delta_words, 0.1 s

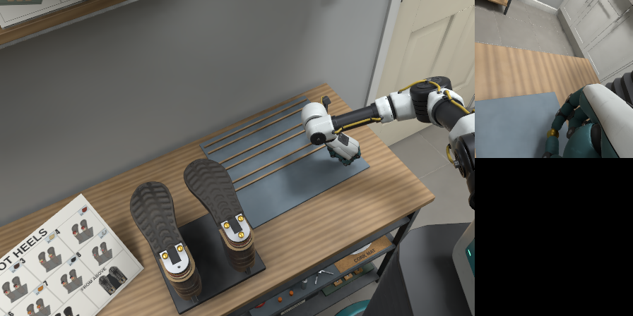R 257 1145 813, 0 100 0, 96 0 -28, 2, tips 18 34 106, 18 58 108, 6 44 64, -9 41 57, -21 40 52. Base. Camera 1956, -6 81 59, 100 7 0

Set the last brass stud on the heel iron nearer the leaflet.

R up 2 tipaway 0 close 2t501505497i501493497m500501499r499501498l500501500 B500500500
